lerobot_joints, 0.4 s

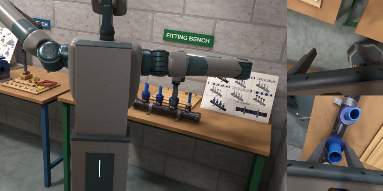R joints 67 83 -72 142 -95 89 164, 355 -389 104, 0 0 -100, 97 -25 0, 57. L joints -41 131 21 101 118 -60 26, 569 447 179, 0 0 -100, 0 -100 0, 128. Torso joints 679. Base. Camera -1213 -61 717, 93 -9 -35, -6 -99 8
{"right_j1.pos": 66.9, "right_j2.pos": 82.9, "right_j3.pos": -71.6, "right_j4.pos": 142.4, "right_j5.pos": -95.4, "right_j6.pos": 89.5, "right_j7.pos": 163.6, "right_grip.pos": 44, "left_j1.pos": -40.9, "left_j2.pos": 131.3, "left_j3.pos": 20.9, "left_j4.pos": 101.5, "left_j5.pos": 118.1, "left_j6.pos": -59.9, "left_j7.pos": 26.1, "left_grip.pos": 100, "t1.pos": 678.8, "forward.pos": 0.0, "left.pos": 0.0, "turn_left.pos": 0.0}

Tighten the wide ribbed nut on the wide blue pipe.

{"right_j1.pos": 66.7, "right_j2.pos": 83.1, "right_j3.pos": -71.4, "right_j4.pos": 142.7, "right_j5.pos": -95.8, "right_j6.pos": 89.3, "right_j7.pos": 166.1, "right_grip.pos": 37, "left_j1.pos": -40.9, "left_j2.pos": 131.3, "left_j3.pos": 20.9, "left_j4.pos": 101.4, "left_j5.pos": 118.1, "left_j6.pos": -59.9, "left_j7.pos": 26.0, "left_grip.pos": 100, "t1.pos": 678.8, "forward.pos": 0.0, "left.pos": 0.0, "turn_left.pos": 0.0}
